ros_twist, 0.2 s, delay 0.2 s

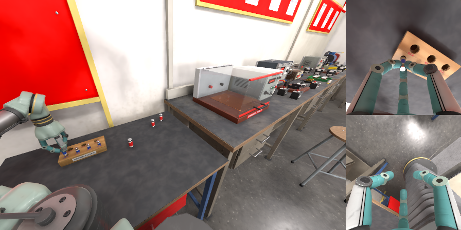R 422 -206 960, 0 -1 -100, -100 3 0, 50, tips 0 -33 146, 29 16 147, -28 17 147. L 76 732 879, 0 0 -100, 74 67 0, 8, tips 0 11 145, 11 -6 146, -10 -6 146. Base. Head 40 30. Camera 101 69 1307, 66 55 -51, 64 -77 0

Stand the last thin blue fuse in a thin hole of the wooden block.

right_twist: {linear: {x: 0.000, y: 0.000, z: 0.000}, angular: {x: 0.00, y: 0.00, z: 0.00}}
right_gripper: {position: 0.050}
right_thumb: {thumb_x: 0.000, thumb_y: 0.000, thumb_z: 0.000}
right_index: {index_x: 0.000, index_y: 0.000, index_z: 0.000}
right_middle: {middle_x: 0.000, middle_y: 0.000, middle_z: 0.000}
left_twist: {linear: {x: 0.002, y: 0.003, z: -0.021}, angular: {x: 0.00, y: 0.00, z: 0.00}}
left_gripper: {position: 0.006}
left_thumb: {thumb_x: 0.000, thumb_y: 0.000, thumb_z: 0.000}
left_index: {index_x: 0.000, index_y: 0.000, index_z: 0.000}
left_middle: {middle_x: 0.000, middle_y: 0.000, middle_z: 0.000}
cmd_vel: {linear: {x: 0.000, y: 0.000}, angular: {z: 0.00}}
head: {pan: 0.00, tilt: 0.00}
